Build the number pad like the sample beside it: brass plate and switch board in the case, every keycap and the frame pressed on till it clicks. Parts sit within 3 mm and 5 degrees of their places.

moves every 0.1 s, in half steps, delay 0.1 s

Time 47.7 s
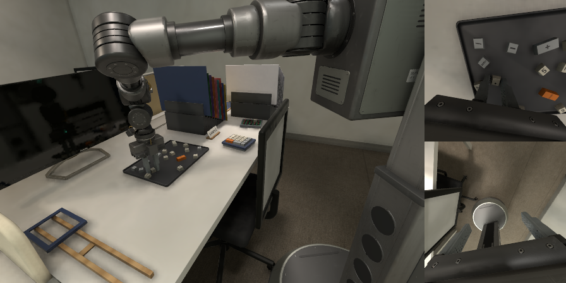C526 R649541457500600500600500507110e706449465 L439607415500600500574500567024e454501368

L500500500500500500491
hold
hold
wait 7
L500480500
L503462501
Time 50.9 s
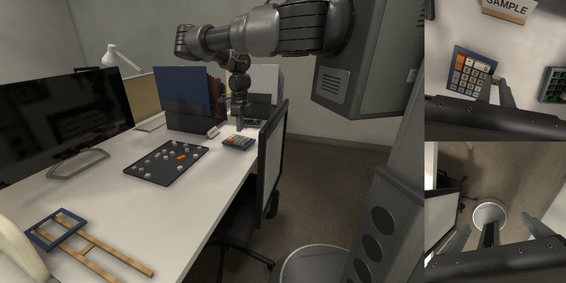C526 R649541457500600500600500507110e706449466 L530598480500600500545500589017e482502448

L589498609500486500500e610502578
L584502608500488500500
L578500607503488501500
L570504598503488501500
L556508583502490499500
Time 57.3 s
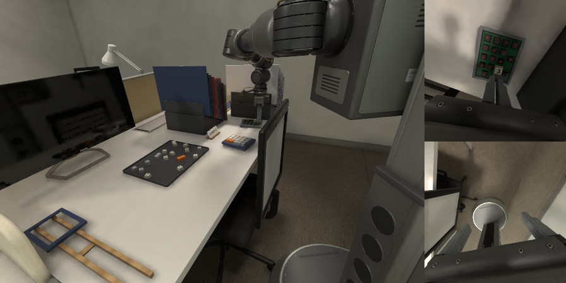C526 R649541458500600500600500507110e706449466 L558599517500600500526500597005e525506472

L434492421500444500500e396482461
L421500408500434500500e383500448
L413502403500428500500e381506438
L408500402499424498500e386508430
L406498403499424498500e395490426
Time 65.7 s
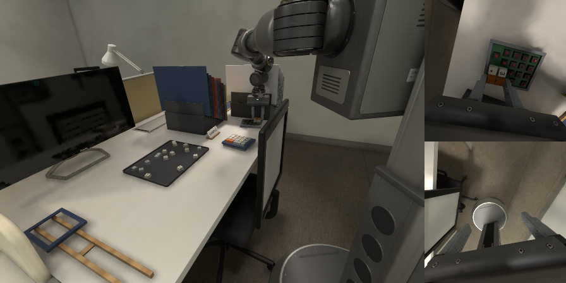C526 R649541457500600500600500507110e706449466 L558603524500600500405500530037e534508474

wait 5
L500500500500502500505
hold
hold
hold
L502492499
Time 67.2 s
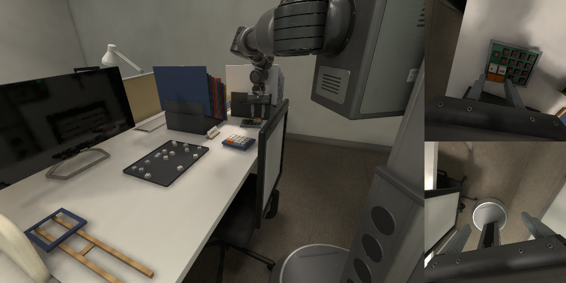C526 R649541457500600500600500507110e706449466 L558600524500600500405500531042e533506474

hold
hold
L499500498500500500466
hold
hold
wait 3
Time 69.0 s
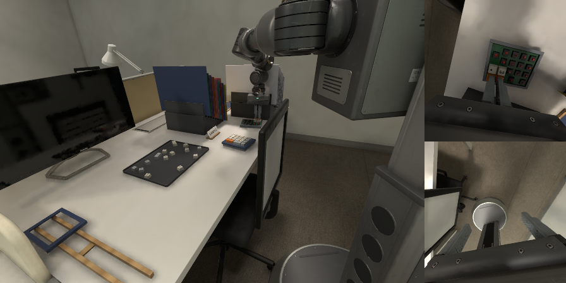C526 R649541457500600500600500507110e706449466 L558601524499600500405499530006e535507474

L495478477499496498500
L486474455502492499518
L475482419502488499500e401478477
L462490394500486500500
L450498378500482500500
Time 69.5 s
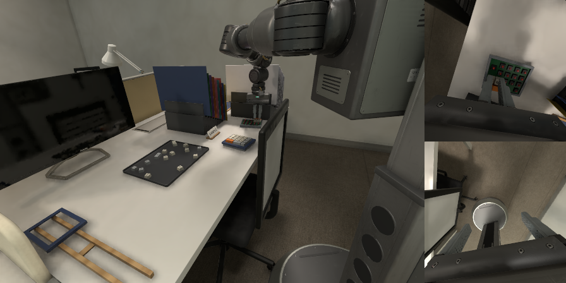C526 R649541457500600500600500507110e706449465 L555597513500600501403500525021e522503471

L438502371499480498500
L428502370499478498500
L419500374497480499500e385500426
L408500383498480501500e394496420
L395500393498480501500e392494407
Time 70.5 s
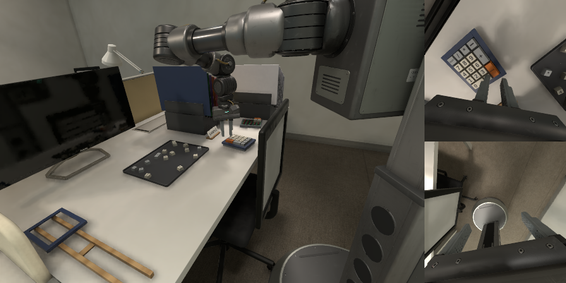C526 R649541457500600500600500507110e706449466 L508597463500600500400500491024e468502431

L354500485498480501500
L351500503498480501500
L353502514501480502500
L363504522501480502500
L375508526501482502500e500498504
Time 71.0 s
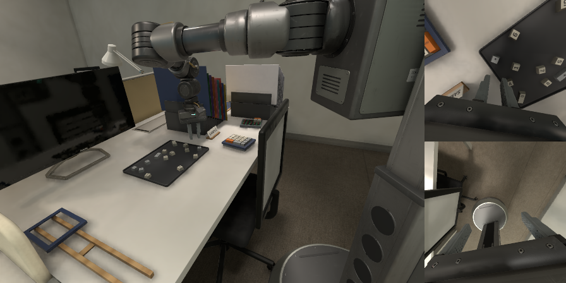C526 R649541457500600500600500507110e706449466 L473597463500600500403501474024e458501411

L398512529501486502500
L423514527501488502500
L451514519
L472510513498496501500
L487506506
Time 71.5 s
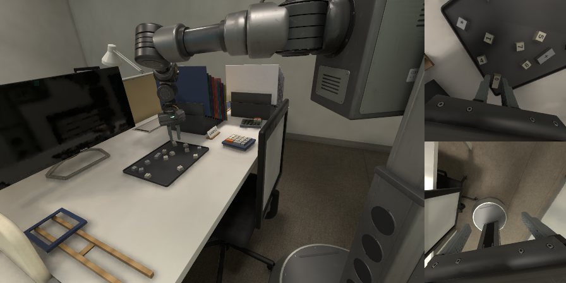C526 R649541458500600500600500507110e706449466 L452600468500600500406501465024e459502414

hold
L500500500501500502500
hold
hold
L501500502
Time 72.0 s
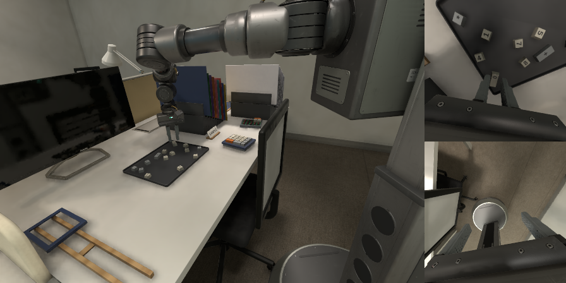C526 R649541457500600500600500507110e706449466 L451601468500600500407500464024e460503415

hold
hold
hold
L502508499500498500500
L502518499
L502526499
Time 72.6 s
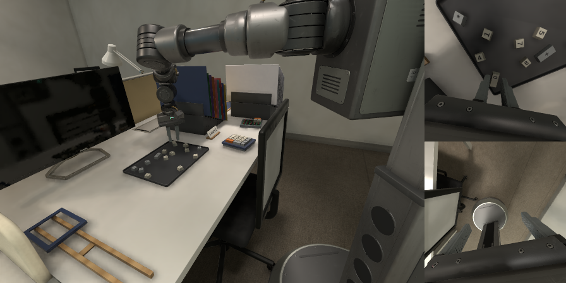C526 R649541457500600500600500507110e706449466 L451602468500600500407500463024e460503415

L502526499
L502522499
L500514500
hold
hold
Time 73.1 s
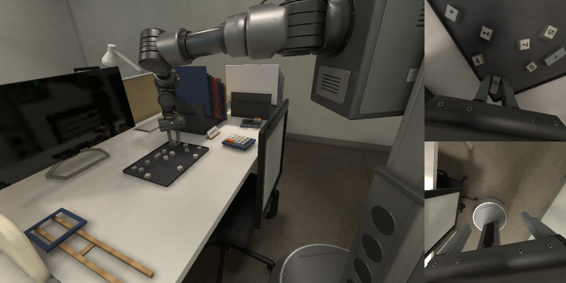C526 R649541457500600500600500507110e706449466 L452607468500600500407500463024e461506417

hold
L500500500500500500491
hold
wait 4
L500482500
L503464498
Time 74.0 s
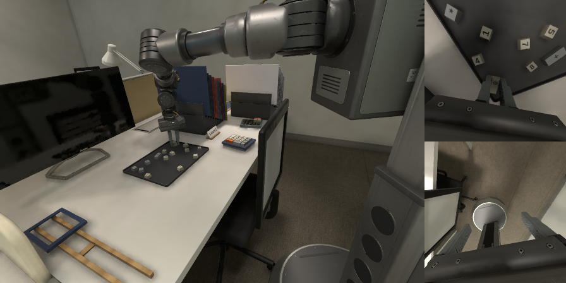C526 R649541457500600500600500507110e706449466 L452607468500600500407500463018e461506417

L522450493500502500500
L546452487500508500500
L579466483500514500500
L603484480499518498500e495488489
L624496484499520498500e503490508
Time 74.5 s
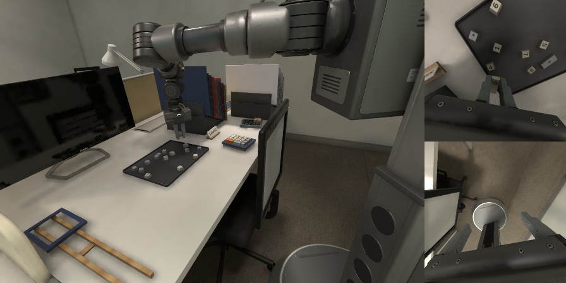C526 R649541457500600500600500507110e706449466 L462597466499600501405500469018e458502412

L636500491499522498500
L643500498500522500500
L645500509500524500500
L640500521499524498500
L639500533499524498500e559506605
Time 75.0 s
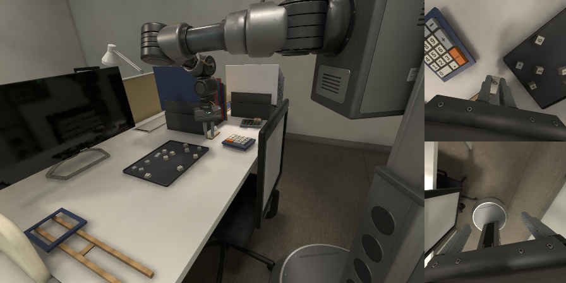C526 R649541457500600500600500507110e706449466 L496597465499600501401499488018e462501420

L636500547499522498500e569502610
L630500558500522500500e583500613
L623500569500522500500
L619498581500524500500
L610500589500524500500
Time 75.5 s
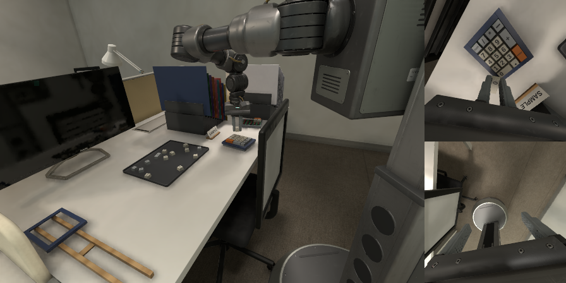C526 R649541457500600500600500507110e706449466 L528597478500600500400500507018e479502446

L603500596502524499500
L590502599502522499500
L578504595502520499500e604496560
L561506582500516500500e592498546
L543508565500512500500
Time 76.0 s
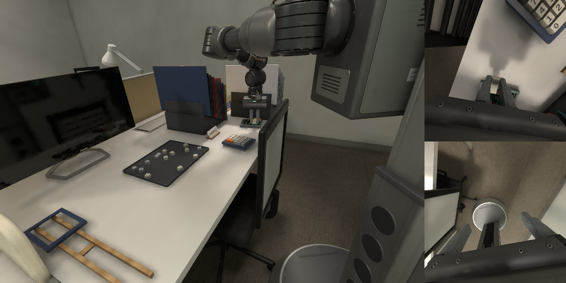C526 R649541457500600500600500507110e706449466 L550598501500600500403500525018e505504465

L528508544502508499500
L514506526
L505504511
L502502503
hold
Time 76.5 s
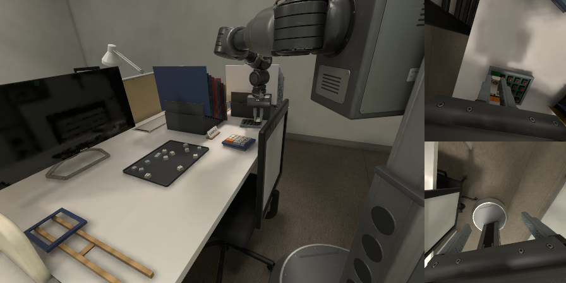C526 R649541457500600500600500507110e706449466 L556599509500600500405500530018e517505470

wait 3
L499498498500502500500
hold
hold
L500500500
hold
hold
L502504499
L502508499
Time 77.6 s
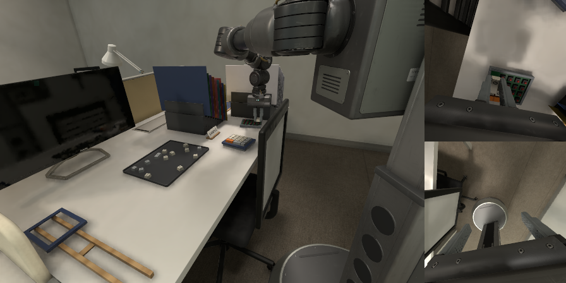C526 R649541457500600500600500507110e706449466 L556599509500600500405500531018e517505470

L502512499
L500514500
L500514500
L500510500
hold
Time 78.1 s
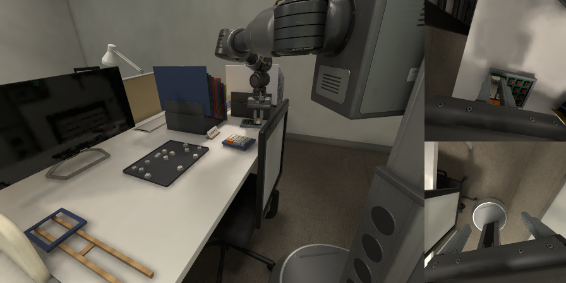C526 R649541457500600500600500507110e706449466 L556602509500600500405500531018e518507470

hold
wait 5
L500500500500500500510
L500500500500500500505
hold
hold
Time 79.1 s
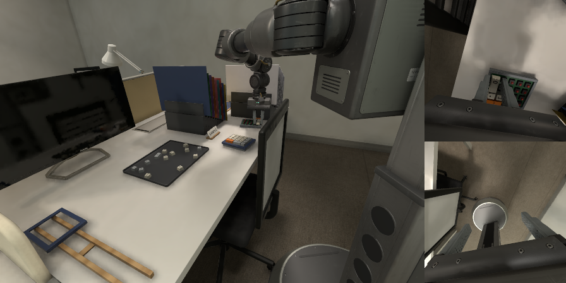C526 R649541457500600500600500507110e706449466 L556603509500600500405500531028e518507470

L500494500
L500482500
L500478504
L505486511
L506496513
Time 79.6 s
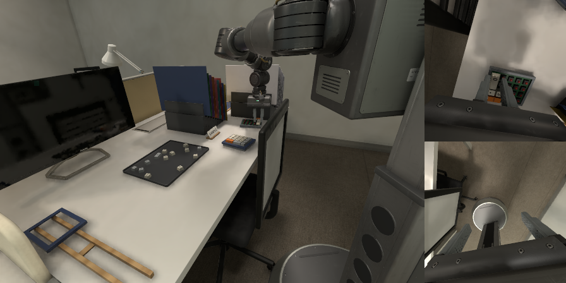C526 R649541457500600500600500507110e706449466 L556600510500600500405500531023e517505470

L504500510
hold
hold
hold
hold
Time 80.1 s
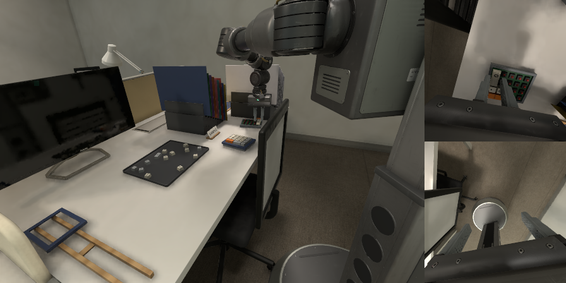C526 R649541457500600500600500507110e706449466 L557600511500600500405500531023e519505470

L500500500500500500485
hold
hold
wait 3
L500502500
L500512500
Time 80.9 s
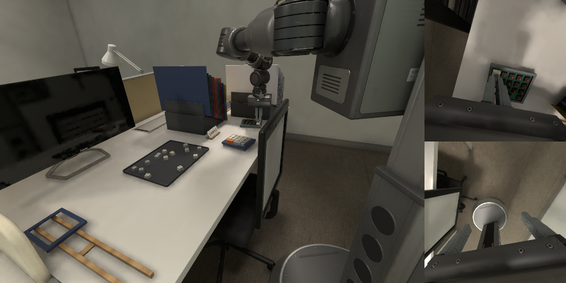C526 R649541457500600500600500507110e706449466 L557600511500600500405500531005e519505470

L500524500
L500528500
L500532500
L500534500
hold
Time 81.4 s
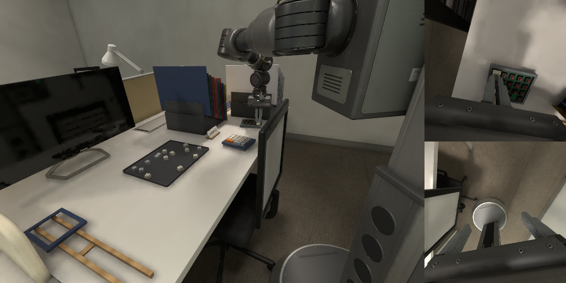C526 R649540457500600500600500507110e706449466 L557601511500600501405500531005e520507470

hold
L499508498
L500488496
L492478479e472478494
L482474460500504500519
L468482430500506500500
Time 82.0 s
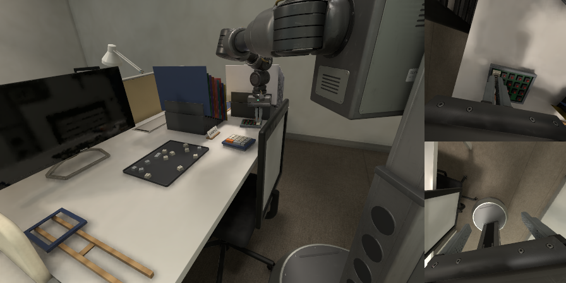C526 R649541458500600500600500507110e706449465 L556600511500600500405500531005e518505470

L454490411500508500500
L437500400500510500500
L427502395500512500500e400496442
L418502396500512500500e399492433
L411500400497512499500e401494425
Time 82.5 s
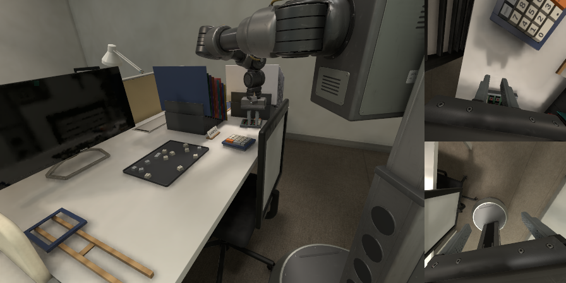C526 R649541458500600500600500507110e706449465 L544597490500600501407499538024e497503460

L402500408497512499500e403492417
L394498420498512501500
L385500433500512500500
L380500443500512500500
L374500454498510501500
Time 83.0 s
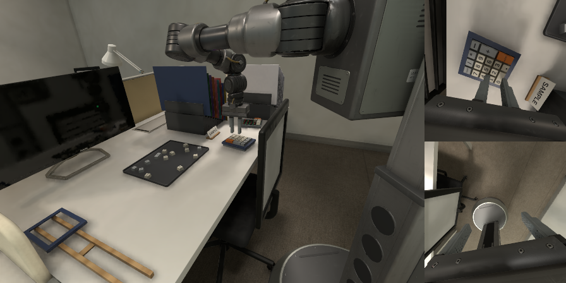C526 R649541457500600500600500507110e706449465 L520597469500600501412500547024e474501439

L371500467498510501500
L371500482500512500500e455492410
L370502492500512500500e467490424
L375504500500512500500e479494447
L386508506501510502500e486500466
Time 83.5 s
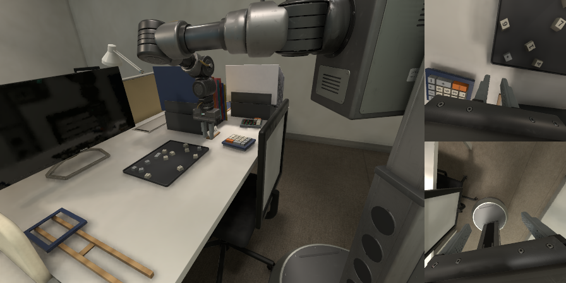C526 R649541457500600500600500507110e706449466 L488597461500600500417500555024e460500415

L405512510501508502500
L426516511499506503500
L453514508
L473512505500502500500
L487506501
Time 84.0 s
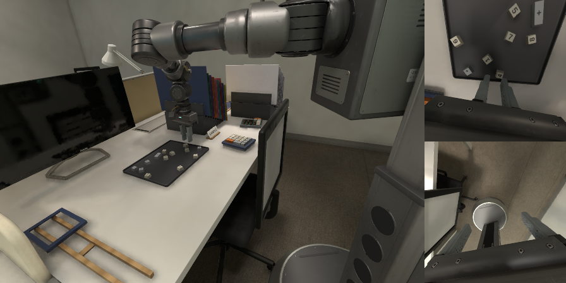C526 R649541457500600500600500507110e706449466 L466600463500600500420500560024e458500411

hold
hold
hold
hold
hold
L501508502
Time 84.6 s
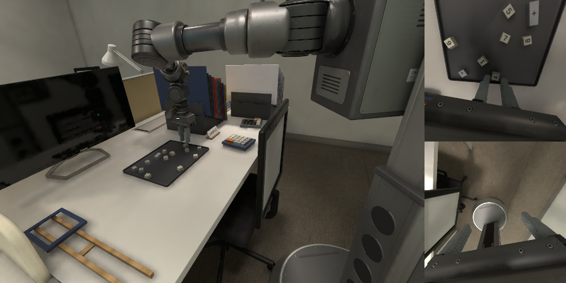C526 R649541457500600500600500507110e706449466 L465601464500600500420500561024e458501411

L501516502
L500526500
L500528500
L500522500
L500512500
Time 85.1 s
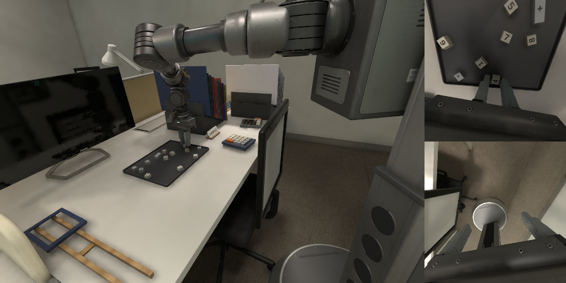C526 R649541457500600500600500507110e706449466 L465606464500600500420500561024e459502413

L500504500
hold
hold
L500500500500500500491
hold
hold
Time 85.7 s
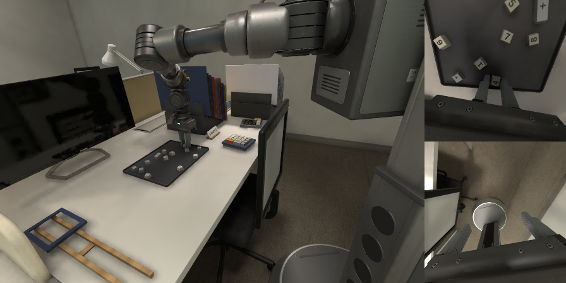C526 R649541457500600500600500507110e706449466 L465607464500600500420500561022e459503413

hold
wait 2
L500482500
L503464498500502500500
L521452492501514502500
L543454482501530502500
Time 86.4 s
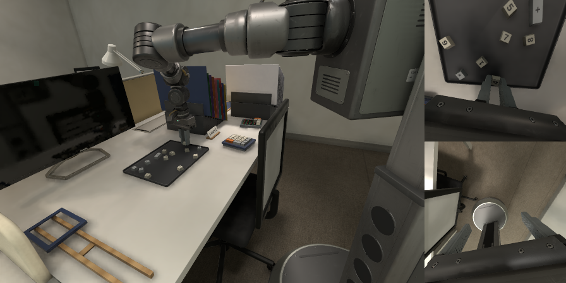C526 R649541458500600500600500507110e706449466 L465603464500600500421500561018e459502412

L573468473500552500500
L598484467499570498500e498486501
L619494468498584501500
L633498471498592501500
L638500482498594501500
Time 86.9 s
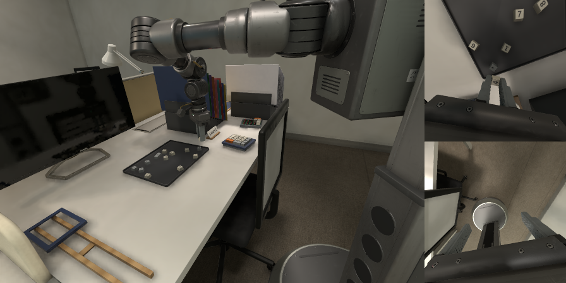C526 R649541457500600500600500507110e706449466 L487597457499600501463499593018e458498411

L639500496499594498500
L637500516499592498500
L634500534499594498500e575502623
L626500558500594500500e588496626
Re500498500 L612500577500592500500e595492615
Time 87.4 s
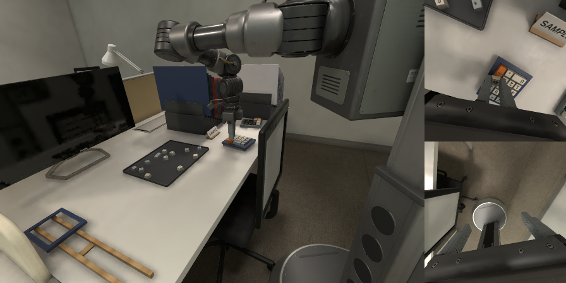C526 R649541457500600500600500507110e706449465 L520597459500600500542500591018e469500434

Re500496500 L596500598500592500500e596492600
L582500612499594498500e595492587
L565498622499594498500e592490572
L551498626500594500500e589490563
L538502625502590499500e585490553
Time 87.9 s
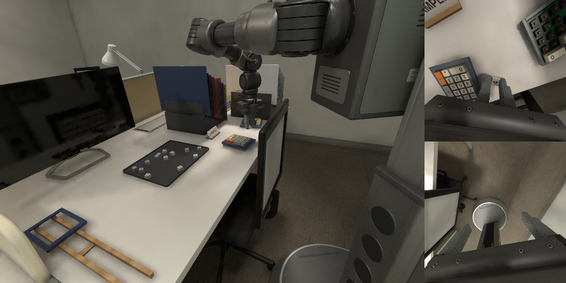C526 R649541457500600500600500507110e706449465 L541597485500600499594500534018e493498458

L528504617502582499500
L518506600502568499500
L508508577503554501500
L503508550503536501500
L500506531501520502500
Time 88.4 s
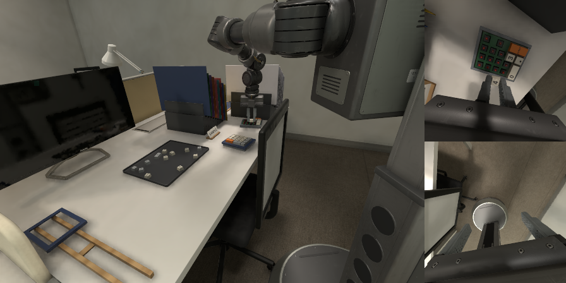C526 R649541458500600500600500507110e706449465 L547599509500600500597500476018e512497468

L500502514500508500500
hold
L500500500
hold
hold
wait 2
